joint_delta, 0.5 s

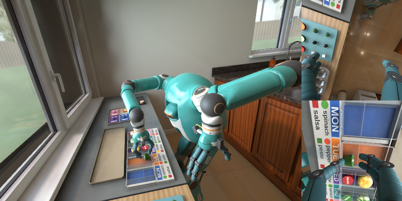R joints 123 13 -91 78 105 -74 94, 405 159 64, -6 1 -100, 99 -10 -6, 34, tips 0 -26 145, 12 25 146, -12 25 146. L joints 90 143 -73 130 -66 79 -168, 252 483 191, -1 2 -100, -100 -5 1, 126, tips 0 83 141, 12 -82 142, -12 -82 142. Torso joints 409. Base. Camera 558 800 604, -30 -89 -34, -93 35 -9

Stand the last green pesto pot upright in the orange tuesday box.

R500518487535468512495499t500501499i500500500m500500500 Lt500500501i500499500m500499500
